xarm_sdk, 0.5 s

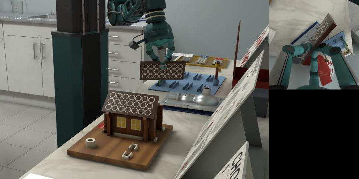R 316 -83 990, -6 46 -89, -55 73 41, 2, tips 0 -15 152, 6 3 150, -5 3 151. Base. Camera 857 -1068 1234, -53 80 -29, 83 56 2
arm.set_servo_cartesian([315.8, -83.2, 989.5, 155.0, 11.7, -148.6])
arm.set_gripper_position(9)
arm.move_thumb(0.0, -14.9, 151.7)
arm.move_index(5.6, 3.2, 149.6)
arm.move_middle(-5.0, 2.9, 151.3)
base.move(0.0, 0.0, 0.0)

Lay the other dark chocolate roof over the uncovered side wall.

arm.set_servo_cartesian([327.1, -207.4, 984.9, 152.1, 11.4, -164.3])
arm.set_gripper_position(192)
arm.move_thumb(0.0, 14.8, 131.3)
arm.move_index(-25.2, -14.1, 120.5)
arm.move_middle(26.0, -16.1, 121.8)
